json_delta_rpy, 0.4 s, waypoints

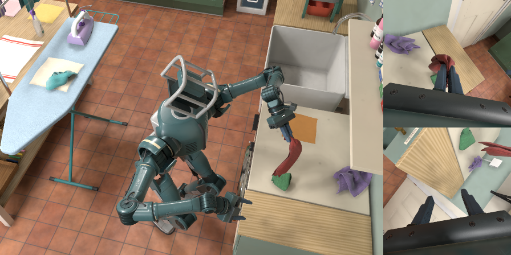R 505 -185 1046, 50 60 -63, -12 76 63, 60. L 496 144 1178, 71 -22 -66, -28 -96 2, 6. Base. Camera 739 -856 2458, -37 49 -79, 79 61 0

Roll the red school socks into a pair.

{"right": {"position": {"x": -18.9, "y": 48.5, "z": 3.3}, "rotation": {"roll": -4.3, "pitch": -9.5, "yaw": 11.1}}, "left": {"position": {"x": -18.6, "y": 45.9, "z": 0.0}, "rotation": {"roll": 0.0, "pitch": -0.1, "yaw": -6.0}}, "base": {"forward": 0.0, "left": -0.1, "turn_left": 0.0}}
